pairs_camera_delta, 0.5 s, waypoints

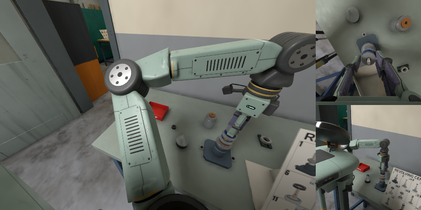R 271 81 373, 0 78 63, 70 -44 56, 40. Base. Camera 481, 0 -78 -62

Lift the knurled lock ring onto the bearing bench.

position x=+0 y=+0 z=-1 rotation rx=-0.1 ry=+41.0 rz=+32.5 grip=+5 | base forward=+0 left=+0 turn_left=+0.0
